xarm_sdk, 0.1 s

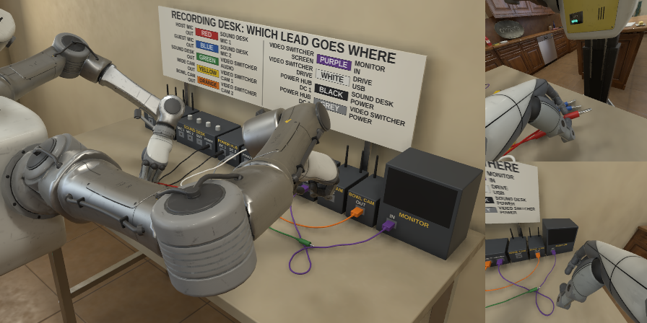R 499 -444 1092, 27 33 -91, 77 -64 0, 10, tips 17 32 122, 18 69 124, 7 47 80, -11 43 71. L 456 103 917, -33 26 -91, 61 79 0, 0, tips 18 -39 122, 19 -62 123, 7 -48 68, -11 -46 60. Base. Camera -238 -936 1609, 65 60 -45, 68 -73 0
right.set_servo_cartesian([499.2, -443.8, 1092.1, -179.8, -25.1, 49.8])
right.set_gripper_position(82)
right.move_thumb(16.6, 32.1, 122.2)
right.move_index(18.4, 69.0, 123.8)
right.move_middle(7.2, 47.4, 79.7)
right.move_ring(-10.7, 43.4, 71.2)
left.set_servo_cartesian([456.3, 102.6, 917.1, -179.9, -24.8, 142.1])
left.set_gripper_position(0)
left.move_thumb(17.9, -39.2, 121.6)
left.move_index(18.9, -62.3, 123.1)
left.move_middle(6.8, -47.9, 67.9)
left.move_ring(-10.8, -45.6, 60.3)
base.move(0.0, 0.0, 0.0)

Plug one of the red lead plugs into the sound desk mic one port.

right.set_servo_cartesian([499.6, -444.0, 1091.6, -179.8, -25.1, 49.8])
right.set_gripper_position(81)
right.move_thumb(17.1, 32.0, 122.2)
right.move_middle(7.1, 47.5, 79.8)
right.move_ring(-10.7, 43.3, 71.6)
left.set_servo_cartesian([477.4, 123.3, 939.7, -179.9, -24.9, 128.9])
left.move_thumb(18.9, -51.2, 117.0)
left.move_index(20.9, -50.2, 117.1)
left.move_middle(6.8, -48.6, 67.8)
left.move_ring(-10.8, -46.5, 60.1)
